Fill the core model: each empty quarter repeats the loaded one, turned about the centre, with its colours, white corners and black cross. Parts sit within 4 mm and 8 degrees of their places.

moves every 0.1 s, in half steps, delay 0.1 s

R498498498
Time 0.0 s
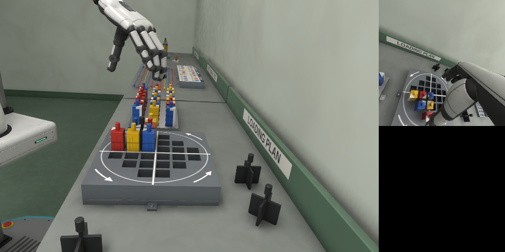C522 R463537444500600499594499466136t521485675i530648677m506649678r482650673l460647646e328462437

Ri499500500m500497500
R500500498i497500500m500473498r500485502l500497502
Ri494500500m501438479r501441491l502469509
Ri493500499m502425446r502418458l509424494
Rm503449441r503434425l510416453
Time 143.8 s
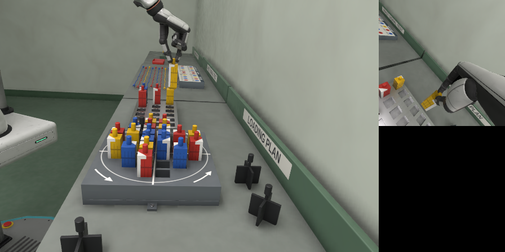C522 R487538530506600505591492542001t521550677i523579679m509565589r485561580l469559572e367466454

R512478392
R511482390
R511486388
R511490390
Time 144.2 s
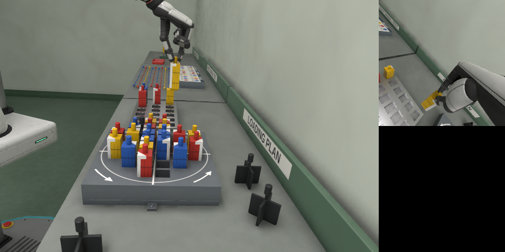C522 R490533503506600505591492542001t521550677i523579679m509565589r485561580l469559572e362463446

R511494390
R511496390
R511498390
R511498390
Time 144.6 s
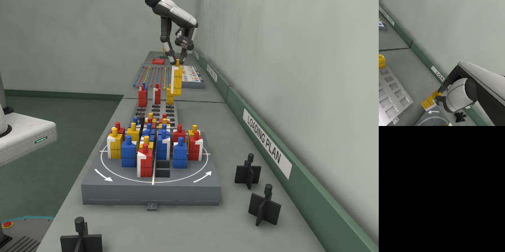C522 R493533479506600505591493542001t521550677i523579679m509565589r485561580l469559572e359462442

R511498390
R511498390
R511498390
R511498390
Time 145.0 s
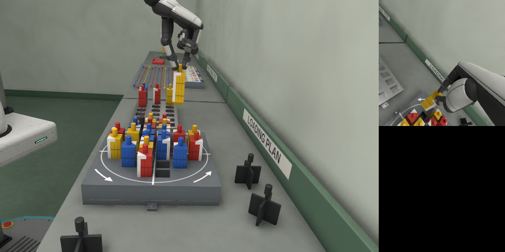C522 R495533455506600504591493542001t521550677i523579679m509565589r485561580l469559572e360463438

R511500390
R510506391498502500500
R509520409
R505544436
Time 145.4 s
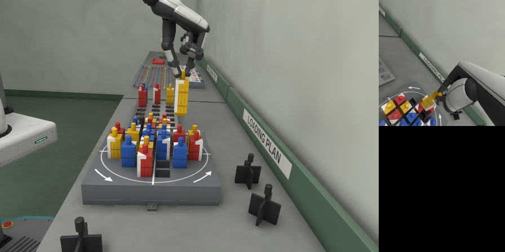C522 R498534431506600504591493541001t521550677i523579679m509565589r485561580l469559572e365464434

R502554465
R499546484
R497526494
R496510499
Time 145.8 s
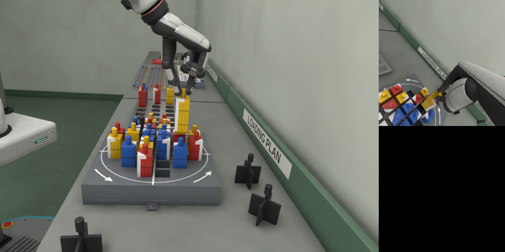C522 R499544424505600504591493541001t521550677i523579679m509565589r485561580l469559572e369465431

hold
hold
R498514500
R498530500502498500500
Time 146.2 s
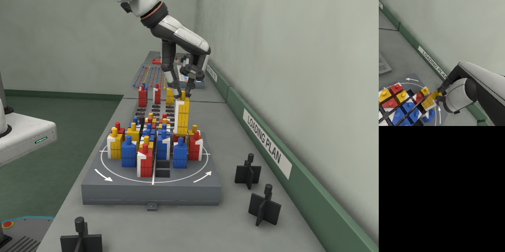C522 R499545424506600503591493541001t521550677i523579679m509565589r485561580l469559572e369465431

R498548498
R498556498
R496558501
R496550501
